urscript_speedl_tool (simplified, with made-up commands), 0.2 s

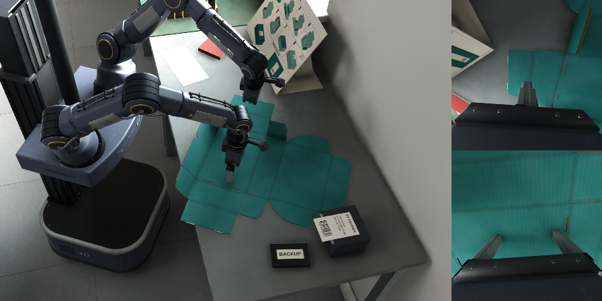R 88 1273 968, 1 100 0, -28 0 -96, 110. L 151 1203 1205, 9 96 27, -28 29 -92, 0. Base. Camera 2037, 3 78 63, 100 -4 0

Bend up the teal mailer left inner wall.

right: speedl(in_tool([0.000, 0.000, 0.000, 0.00, 0.00, 0.00]), a=5)
right: rq_move(0)
left: speedl(in_tool([-0.076, -0.176, 0.101, 0.20, -0.01, 0.01]), a=5)
left: rq_move(254)
set_base([0.000, 0.000, 0.00])
